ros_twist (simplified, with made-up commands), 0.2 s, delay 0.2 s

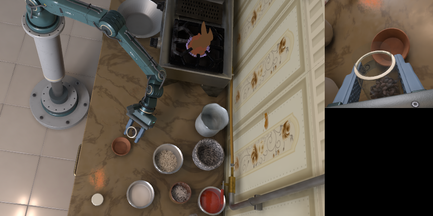R 608 -165 75, 11 -68 -73, -97 9 -23, 47. Camera 757 -597 1429, -8 41 -91, 80 57 18

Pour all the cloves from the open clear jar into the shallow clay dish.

twist: {linear: {x: 0.013, y: 0.002, z: -0.004}, angular: {x: 0.08, y: -0.01, z: -0.05}}
gripper: {position: 0.044}
